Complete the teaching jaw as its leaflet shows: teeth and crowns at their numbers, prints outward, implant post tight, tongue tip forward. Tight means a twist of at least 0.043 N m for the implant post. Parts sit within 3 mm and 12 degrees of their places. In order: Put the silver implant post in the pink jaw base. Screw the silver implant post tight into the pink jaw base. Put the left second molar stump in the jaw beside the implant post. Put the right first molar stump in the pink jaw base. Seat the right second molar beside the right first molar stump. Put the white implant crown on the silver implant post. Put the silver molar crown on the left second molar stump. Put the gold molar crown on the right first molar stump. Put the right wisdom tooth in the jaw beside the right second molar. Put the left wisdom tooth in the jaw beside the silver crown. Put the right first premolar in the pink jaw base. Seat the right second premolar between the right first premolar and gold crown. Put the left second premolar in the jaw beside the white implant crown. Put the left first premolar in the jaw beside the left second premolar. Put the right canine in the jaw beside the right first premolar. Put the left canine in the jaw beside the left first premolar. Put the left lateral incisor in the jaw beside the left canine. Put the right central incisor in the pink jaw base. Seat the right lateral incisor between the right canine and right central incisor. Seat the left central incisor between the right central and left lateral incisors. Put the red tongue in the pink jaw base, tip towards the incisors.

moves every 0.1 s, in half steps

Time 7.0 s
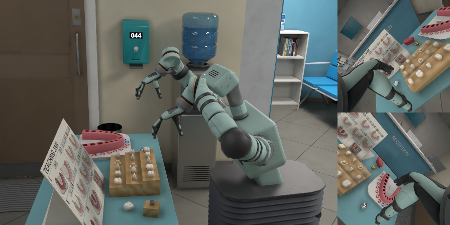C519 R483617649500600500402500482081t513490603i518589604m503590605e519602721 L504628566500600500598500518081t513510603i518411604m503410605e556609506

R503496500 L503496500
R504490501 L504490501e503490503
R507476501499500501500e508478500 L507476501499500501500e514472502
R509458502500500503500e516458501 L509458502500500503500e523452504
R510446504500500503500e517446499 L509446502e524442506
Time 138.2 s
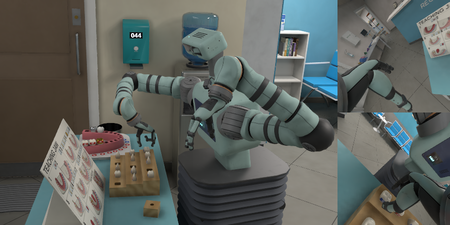C519 R482661617500600500599500513025t513514604i513565605m506537562e460607683 L526596477500600500569500573081t513510603i518411604m503410605e604591483

R501512501t500505500i500495500
R501526501
R501522501i500495500
R503514503t500504500i500495500
R503506503500500500500t499503500i499495500
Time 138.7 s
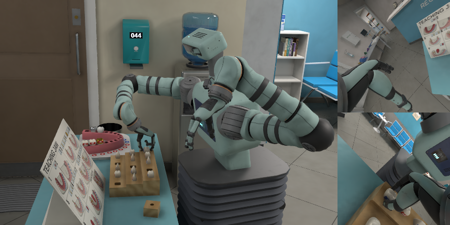C519 R482666617500600500599500513017t513519604i513559605m506537562e460610683 L525596477500600500569500573081t513510603i518411604m503410605e604591483

Rt499503500i499495500
Rt500501500i500498500
Rt500506499i501493498m500500499
Rt501511497i502489496m500500497
Rt501513497i502487496
Rt501514497i502487497
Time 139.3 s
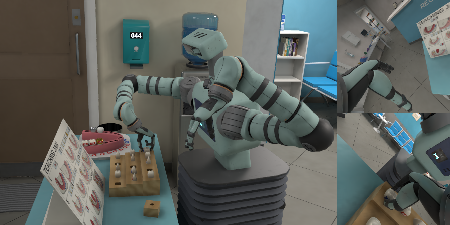C519 R482666617500600500599500513014t513520604i513556605m506537559e460610682 L526596477500600500569500573081t513510603i518411604m503410605e604591483

Rm500500497
R500494503
R500480503i502487496
R500460503m500500497
R499430504500504500500
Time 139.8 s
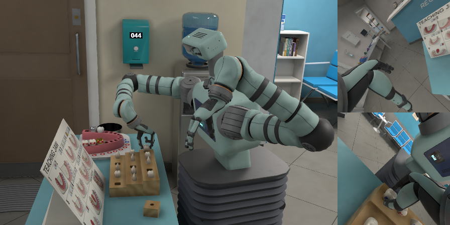C519 R482662617500600500599500513014t513520604i513556605m506537556e460608683 L526596477500600500569500573081t513510603i518411604m503410605e604591483

R491408510500510500500
R462416533501528499500m500500498
R435438558501548499500
R419462570500556500500
R412478575500556500500
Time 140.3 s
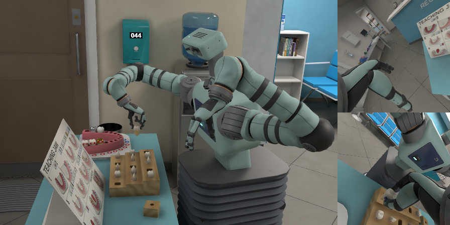C519 R469643628500600500598500480014t513520604i513556605m506537553e468598698 L526596477500600500569500573081t513510603i518411604m503410605e604591483

R411486576500554500500
R411490576501554501500
R411494576503552500500
R411498576501552501500
R411502576501552501500
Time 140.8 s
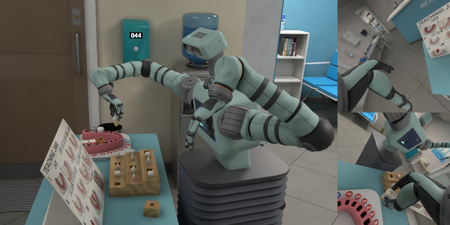C519 R444641648501600499576499435014t513520604i513556605m506537553e478596709 L526596477500600500569500573081t513510603i518411604m503410605e604591483

R411502576501552501500
R410506578501552501500
R411510576501552501500
R412516575503554503500
R415524572503556503500
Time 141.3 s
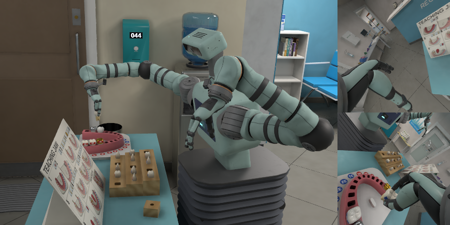C519 R418644669501600499535499406014t513520604i513556605m506537553e477599709 L525596477500600500569500573081t513510603i518411604m503410605e604591483

R426536562501552501500
R439548553501546501500
R461554535503532503500t502514497m500501499
R480552517503518503500
R493538507
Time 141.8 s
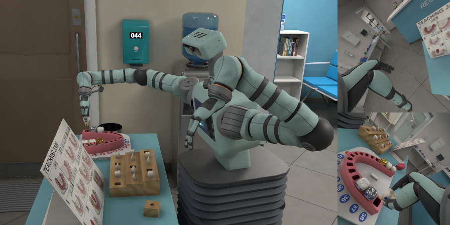C519 R404657681501600500500500400014t513520605i513556605m506538552e473607705 L525596477500600500569500573081t513510603i518411604m503410605e604591483

R501522501
R501510499501502501500
hold
R503498500
hold
R503498500
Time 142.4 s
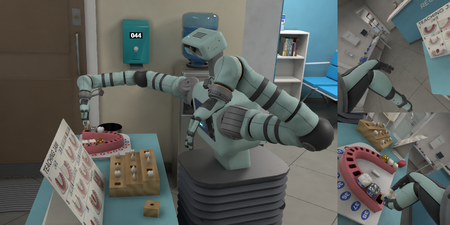C519 R403660681500600500499500400015t513520605i513556605m506538552e473608706 L525596477500600500569500573081t513510603i518411604m503410605e604591483

R503506500
R504514498
R503522500
R503528500
R503526500499500501500
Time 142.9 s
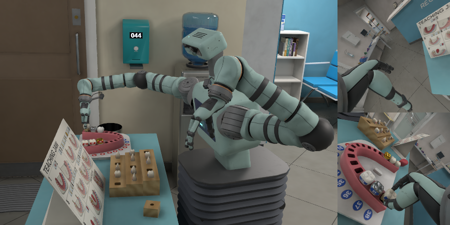C519 R404666681500600500499500400015t514520605i513556605m506538552e472611705 L525596477500600500569500573081t513510603i518411604m503410605e604591483

R503522500
R501516501
Rt501514496i501489497
hold
hold
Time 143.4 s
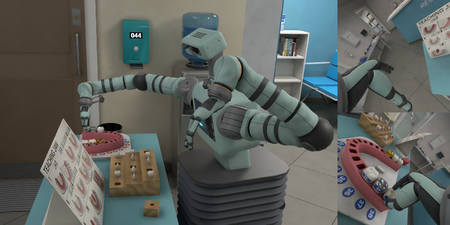C519 R404669681500600500499500400014t514520604i513556605m506538552e472612705 L525596477500600500569500573081t513510603i518411604m503410605e604591483

hold
hold
R501496499
R503496497
hold
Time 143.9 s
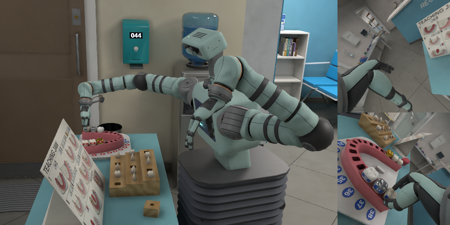C519 R404669681500600500499500400014t514520604i513556605m506538552e472612705 L525596477500600500569500573081t513510603i518411604m503410605e604591483

hold
hold
R501496499500498500500t500507499i501494499
Rt500501500i500500501
Rt500499500i500501500
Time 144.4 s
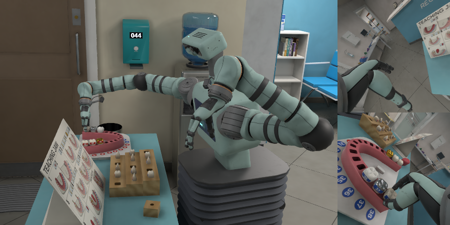C519 R404669681500600500500500400016t514519605i513557606m506538552e472612705 L525596477500600500569500573081t513510603i518411604m503410605e604591483

Rt500499500i500502500
Rt500498499i500502499
R503492500t500498500i500503500
R503476500t499495500i500505500m500499504
R510460495500498500500t499496500i500505500m500499505
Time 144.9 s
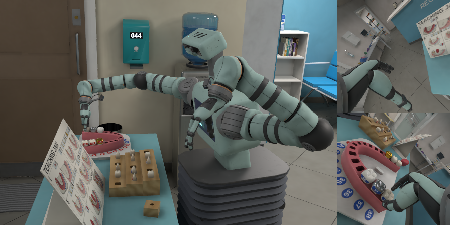C519 R404666680500600500500500400022t514515604i513561605m506537554e472611705 L525596477500600500569500573081t513510603i518411604m503410605e604591483

R530446473500480500500t499498500
R552440450500460500500m499500505
R574452432500450500500m499500505
R587470417499446499500
R591482413499446499500m500500503e503480503
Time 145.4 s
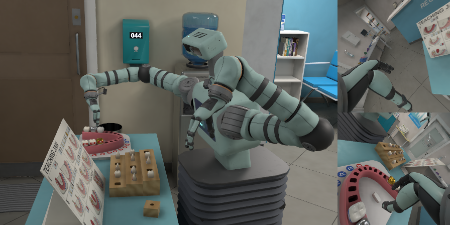C519 R421655664499600500539501408024t513514604i513564605m505537561e477603710 L526596477500600500569500573081t513510603i518411604m503410605e604591483

R591488413500446497500
R591490413500448497500
R593492411499450499500
R594496412499450499500
R593496414497448497500
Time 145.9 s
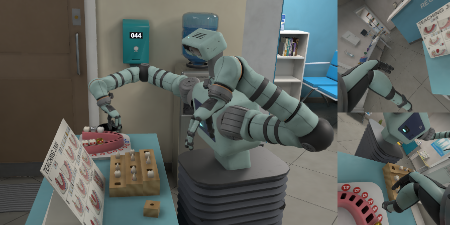C519 R446654640499600500578501437024t513514604i513564605m505537562e475601707 L526596477500600500569500573081t513510603i518411604m503410605e604592483

R591496413498448496500
R591498413500450497500
R593500411499450499500
R591502413499448499500
R585504420499448499500
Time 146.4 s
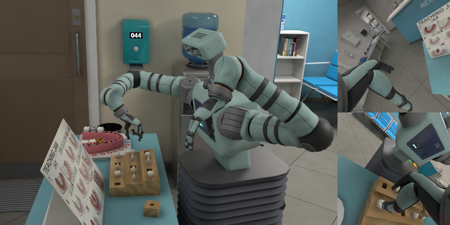C519 R471654616500600501598500481024t513514604i513564605m505537562e463605690 L525596477500600500569500573081t513510603i518411604m503410605e604592483

R577508429499452499500e462508404
R565512442499458499500
R549514458497466500500
R527516476497478500500
R514514491499490499500
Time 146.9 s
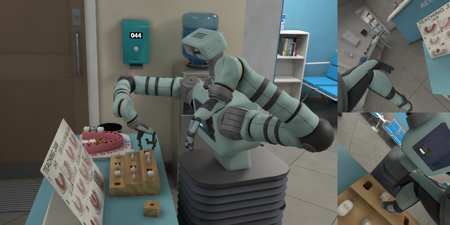C519 R484659603500600500599500513024t513514604i513564605m505537562e456608670 L526596477500600500569500573081t513510603i518411604m503410605e604592483

R506508500
R501500501500500500500
hold
hold
R503498503
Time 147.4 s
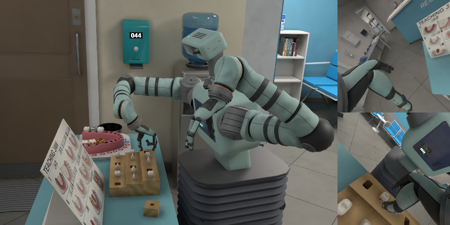C519 R484659603500600500599500513024t513514604i513564605m505537562e456608668 L526596477500600500569500573081t513510603i518411604m503410605e604592483

hold
R500508503t499505500i500495500
R500524503
R502530504
R502524504t500504500i500495500
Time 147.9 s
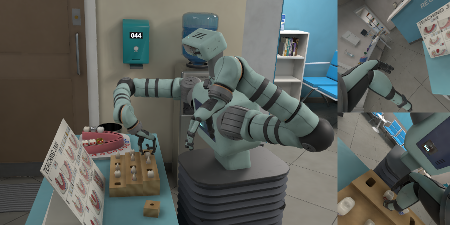C519 R484665603500600500599500513017t512519604i513560605m505537562e456611668 L526596477500600500569500573081t513510603i518411604m503410605e604592483

R500514503t500504500
Rt500504500i500495500
Rt500504500i500495500
Rt500504500i500495500
Rt500501500i500499500
Rt501505498i501494498m500500499
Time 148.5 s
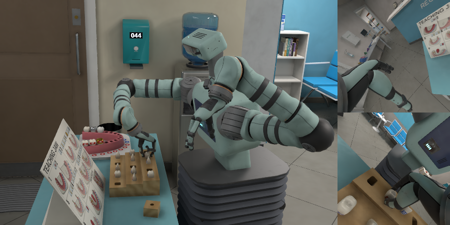C519 R484666603500600500599500513011t513522605i513555606m505537562e456612668 L526596477500600500569500573081t513510603i518411604m503410605e604592483

Rt501511497i502489496m500500497
Rt501513496i502487495
Ri502488496m500500497
Rt501513496i501488496m500500497
hold
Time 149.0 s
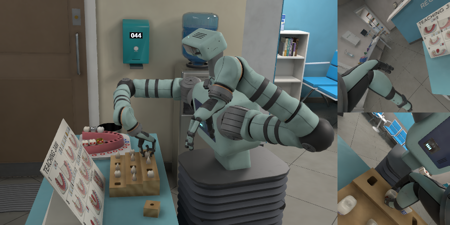C519 R484666603500600500599500513009t513524604i513553605m505537558e456612668 L526596477500600500569500573081t513510603i518411604m503410605e604592483

Rm500500497
hold
R502498504
Rm500500498
hold
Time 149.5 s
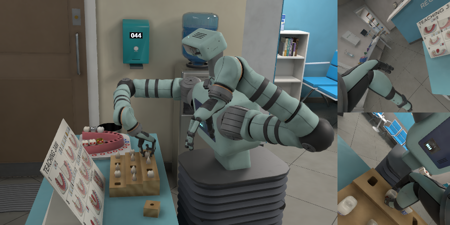C519 R484666603500600500599500513009t513524604i513554605m505537555e456612669 L526596477500600500569500573081t513510603i518411604m503410605e604592483

hold
R500478503m500501498
R500454503499498501500
R500424506499494501500
R494400513500484500500
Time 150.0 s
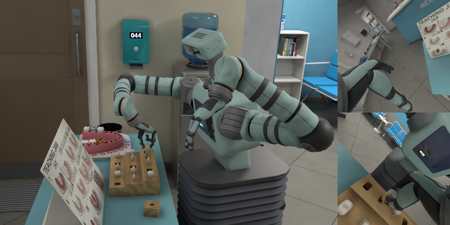C519 R483654604499600499599501517010t513524604i513554605m505538553e456607669 L526596477500600500569500573081t513510603i518411604m503410605e604592483

R472402531500456500500
R453420552501428499500
R442446566503416500500
R432468573501410501500
R427482579501408501500
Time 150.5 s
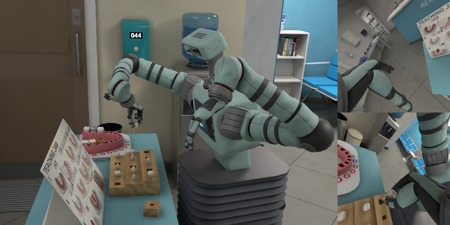C519 R468638620500600498564501577010t513524604i513554605m505538553e460583670 L525596477500600500569500573081t513510603i518411604m503410605e604592483

R427488582501408501500
R426496584503408503500
R426504584503408503500
R428516581503408503500
R432528576503410503500
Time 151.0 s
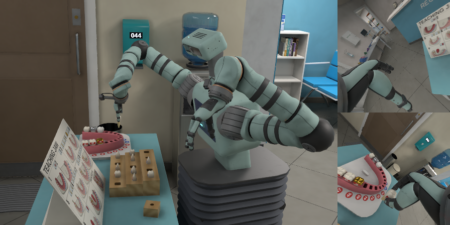C519 R448640641501600499483501598010t513524604i513554605m505538553e470570682 L526596477500600500569500573081t513510603i518411604m503410605e604592483

R442546566500418503500
R455562551500432503500
R474566533500454503500
R488560516501476501500
R498544506501490501500
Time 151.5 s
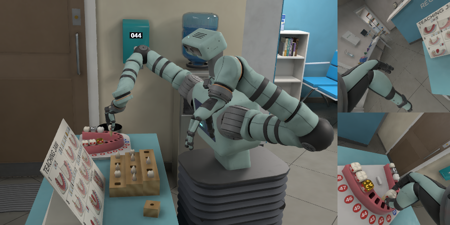C519 R438656651501600500441500581010t513524604i513554605m505538553e473577694 L525596477500600500569500573081t513510603i518411604m503410605e604592483

R501526501
R501510501
hold
hold
hold
R503508503
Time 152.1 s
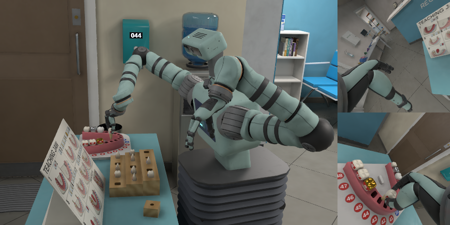C519 R439659651500600500441500581010t513524604i513554605m505538553e471578693 L526596477500600500569500573081t513510603i518411604m503410605e604592483

R503520503
R503528503
R501532501499498501500
R501532501
R504526501
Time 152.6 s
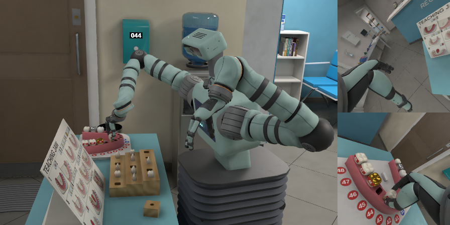C519 R439667651500600500440500580010t513523604i513553605m505538553e469583692 L526596477500600500569500573081t513510603i518411604m503410605e604592483

R501512501
R500502503
hold
Rt500513497
Rt500510498i502491498
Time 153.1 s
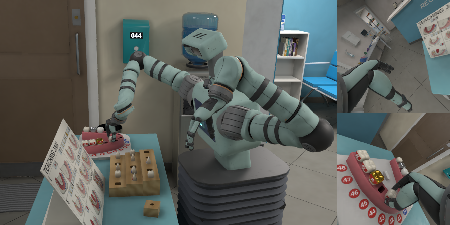C519 R439669651500600500440500580010t513523604i513553605m505538553e468584691 L526596477500600500569500573081t513510603i518411604m503410605e604592483

Rt500503499i501497499
Rt501500500i500501500
Rt501499500i500501500
Rt500499500i499502500
Rt500498500i500503500
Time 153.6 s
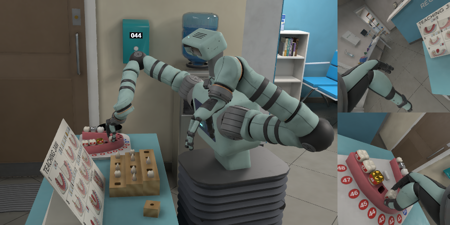C519 R439669651500600500440500580013t513521604i513555605m505538553e468584691 L526596477500600500569500573081t513510603i518411604m503410605e604592483

R501494501t500495500i500506500m500500501
R501480501t500494500i500506500m500499505
R503464497t500496500i500505500
R507448480500490500500m500500505
R513440455500478500500i500502500m500500505
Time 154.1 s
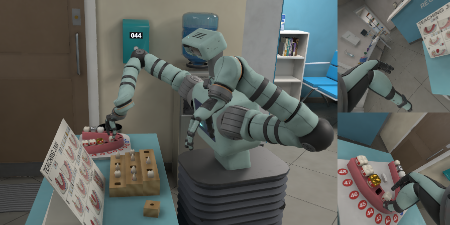C519 R439662649500600499438500578021t512516604i513562605m505537557e470580692 L525596477500600500569500573081t513510603i518411604m503410605e604592483

R518456425500468500500
R521476404500460500500m500499504
R524488395500460500500
R525494394500460500500
R526496395500460500500
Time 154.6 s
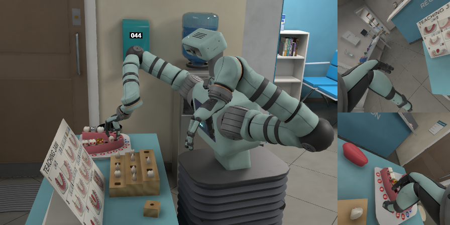C519 R445656623499600500414499552022t512516604i513563605m505536562e465575675 L525596477500600500569500573081t513510603i518411604m503410605e604592483

R526496395499462499500
R525498394499464499500
R525502394497462500500
R524504395497460500500
R525506397497460500500
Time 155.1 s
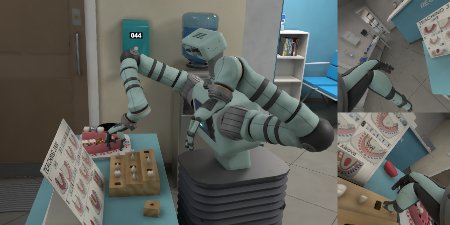C519 R452656593500600501402500518022t512516604i513563605m505536563e462576652 L526596477500600500569500573081t513510603i518411604m503410605e604592483

R524512404497462500500
R519518415497464500500
R515528438497472500500
R510534461497480500500
R503528481497488500500
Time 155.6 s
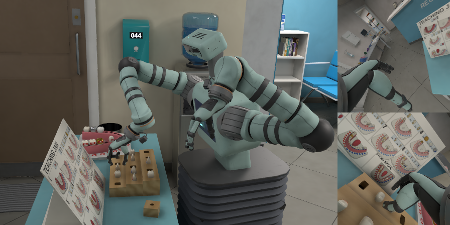C519 R457663573500600500401500489022t512516604i513563605m505536563e462582638 L526596477500600500569500573081t513510603i518411604m503410605e604591483

R501518496
R501508501
R500500503500500500500
hold
hold
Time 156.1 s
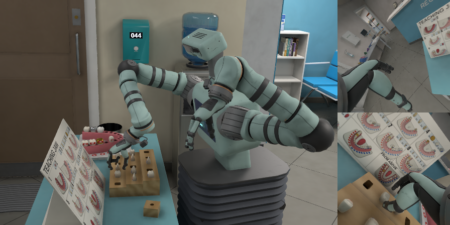C519 R457666572500600500401500487022t512516604i513563605m505536563e462584637 L526596477500600500569500573081t513510603i518411604m503410605e604592483

R500514503t500502500i500498500
R500530503t500505500i500496500
R500526503
R501516501t500504500i500496500
R501508501t500503500i500496500
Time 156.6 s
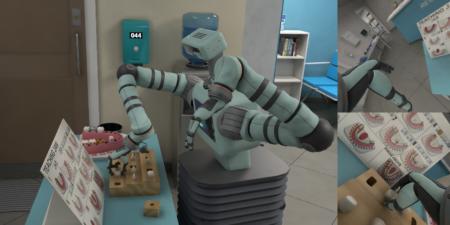C519 R457672572500600500401500487015t513520604i513559605m505536563e461588635 L525596477500600500569500573081t513510603i518411604m503410605e604591483

Rt500503500
Rt500503500i500496500
Rt500499500i500496500
Rt500502500i500498500
Rt501507498i501494498m500500498
Rt501514497i501490497m500500497
Rt501514496i501489496
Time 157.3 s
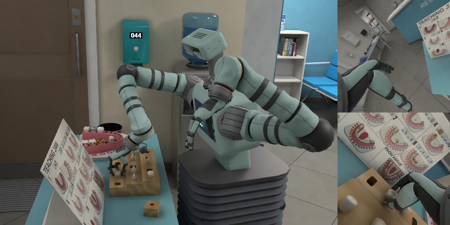C519 R457672572500600500401500487011t513522604i513555605m505536561e461588635 L526596477500600500569500573081t513510603i518411604m503410605e604591483

Ri502488497m500500497
Rm500500497
hold
Rm500500497
hold
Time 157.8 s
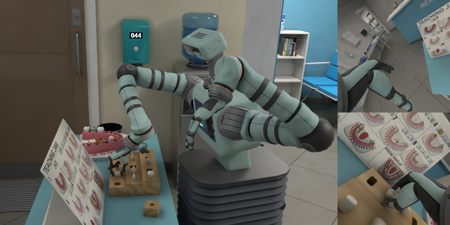C519 R457672572500600500401500487010t513523604i514555605m506537557e461588635 L526596477500600500569500573081t513510603i518411604m503410605e604591483

hold
R500478503m500500498
R500454503
R502428507500510500500
R499410513500526500500m500501498
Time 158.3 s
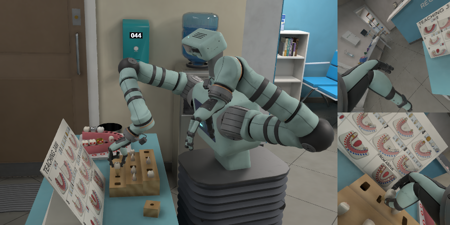C519 R456661572500600500400500493010t513523604i514555605m506537554e462582637 L525596477500600500569500573081t513510603i518411604m503410605e604592483

R495428527500552500500
R490456539500576500500
R487474547501588499500e506494487
R486482552501590499500e500506492
R486488555500590500500
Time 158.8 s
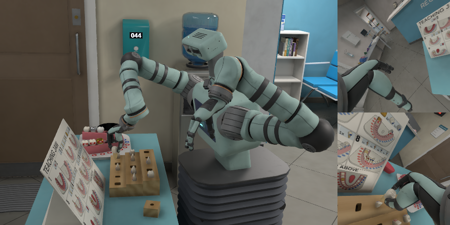C519 R453651584500600499422501562011t513523604i514556605m506538553e465576637 L525596477500600500569500573081t513510603i518411604m503410605e604591483

R486490557501590501500
R487492560503590500500
R484494560501590499500
R484496560501590499500
R484496563501590501500
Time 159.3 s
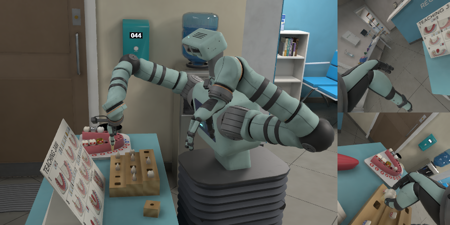C519 R448650599500600499496501600011t513523604i514556605m506538553e462579642 L526596477500600500569500573081t513510603i518411604m503410605e604591483

R484498563501588501500
R484498563501588499500t502512497e481538558
R485498562501588499500e484538563
R484498563500588500500e490534571
R482498562500588500500e494536575
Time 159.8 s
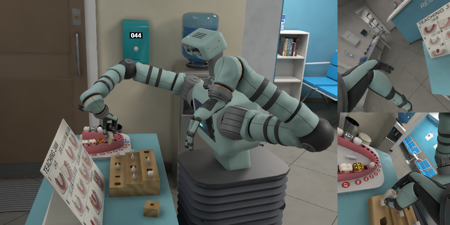C519 R443649616500600500573501569011t513523604i514555605m506538553e458587659 L525596477500600500569500573081t513510603i518411604m503410605e604592483

R484500560500588500500e499542579
R485502562500588500500
R485502562499588499500
R485502559499588499500
R486504557501588499500
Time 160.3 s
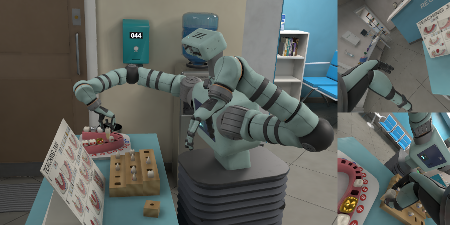C519 R438651632500600499600500490011t513523604i514555605m506538553e461598684 L525596477500600500569500573081t513510603i518411604m503410605e604592483

R486506555501588499500
R488508553500586500500
R490512547500580500500
R491514540500574500500
R492516530500562500500
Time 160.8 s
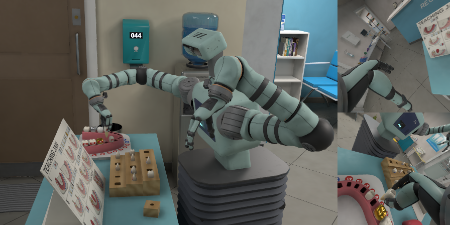C519 R434654645500600500565500424011t513523604i514555605m506538553e472604705 L526596477500600500569500573081t513510603i518411604m503410605e604592483

R496520520500546500500
R498520511499528501500
R500516506499514501500
R503508503
hold
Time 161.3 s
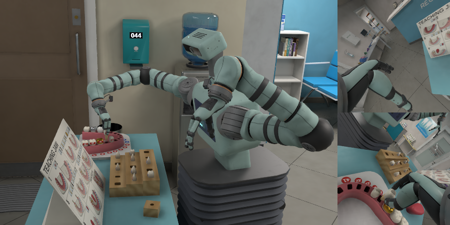C519 R434659647500600500549500413011t513523604i514555605m506538553e477606710 L525596477500600500569500573081t513510603i518411604m503410605e604592483

R501498501
hold
R503500500
R503508500
R501516499
R501526499
R503534500
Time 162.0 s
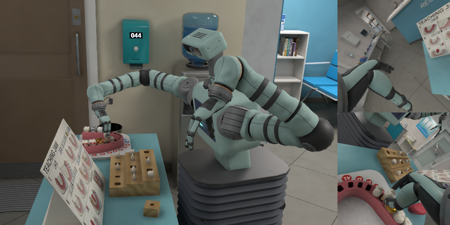C519 R434663647500600500549500413011t513523604i514555605m506538553e476608710 L525596477500600500569500573081t513510603i518411604m503410605e604592483

R501532501
R501524501
R501512501
hold
hold
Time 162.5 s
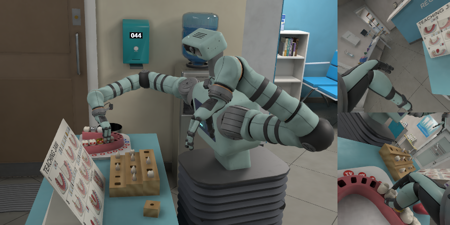C519 R434669647500600500549500413011t513524604i514556605m506538553e476610709 L526596477500600500569500573081t513510603i518411604m503410605e604592483

Rt501506499i500493498
Rt500501500i500500501
Rt500499500i500501500
Rt500499500i501502500
Rt500498500i500502500
R503494500t500497500i500502500
